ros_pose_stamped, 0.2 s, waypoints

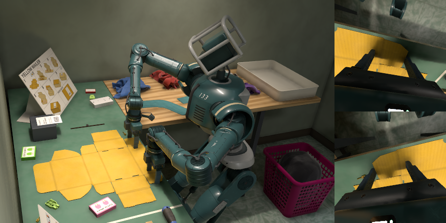R 379 -114 15, 1 0 -100, -14 99 -1, 82. L 340 154 15, 1 1 -100, -14 99 1, 82. Base. Camera 691 1325 991, -28 -83 -48, -96 27 9
right_pose: {position: {x: 0.3789, y: -0.1143, z: 0.0148}, orientation: {x: -0.070, y: 0.998, z: -0.003, w: 0.007}}
right_gripper: {position: 0.0824}
left_pose: {position: {x: 0.3404, y: 0.1541, z: 0.0148}, orientation: {x: -0.072, y: 0.997, z: 0.003, w: 0.004}}
left_gripper: {position: 0.0820}
base: {forward: 0.0000, left: 0.0000, turn_left: 0.000}

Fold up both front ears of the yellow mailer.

right_pose: {position: {x: 0.3785, y: -0.1117, z: 0.0087}, orientation: {x: -0.070, y: 0.995, z: -0.073, w: 0.009}}
right_gripper: {position: 0.0799}
left_pose: {position: {x: 0.3418, y: 0.1516, z: 0.0087}, orientation: {x: -0.072, y: 0.994, z: 0.077, w: -0.003}}
left_gripper: {position: 0.0793}
base: {forward: -0.0001, left: 0.0000, turn_left: 0.000}
